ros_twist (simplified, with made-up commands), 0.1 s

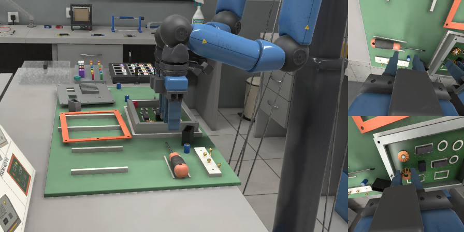R 399 76 923, 0 0 -100, 0 -100 0, 27. L 420 258 967, 0 0 -100, 0 -100 0, 41. Base. Camera 637 1238 1342, -21 -92 -34, -98 20 5

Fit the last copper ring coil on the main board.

right_twist: {linear: {x: -0.003, y: 0.000, z: -0.031}, angular: {x: 0.00, y: 0.00, z: 0.00}}
right_gripper: {position: 0.000}
left_twist: {linear: {x: 0.000, y: 0.000, z: 0.000}, angular: {x: 0.00, y: 0.00, z: 0.00}}
left_gripper: {position: 0.041}
cmd_vel: {linear: {x: 0.000, y: 0.000}, angular: {z: 0.00}}
